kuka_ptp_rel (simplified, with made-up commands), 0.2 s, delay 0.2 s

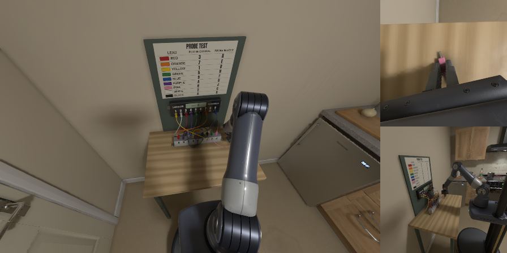R joints 20 58 83 -44 30 89, 542 -259 875, 13 -42 -90, -95 -30 0, 12. Torso joints 581. Base. Head -8 45. Camera 22 142 1609, 70 -10 -71, -14 -99 0

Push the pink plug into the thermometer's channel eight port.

PTP_REL {A1 0.15, A2 -5.00, A3 1.28, A4 5.10, A5 1.68, A6 -9.04}
GRIP(0.0)
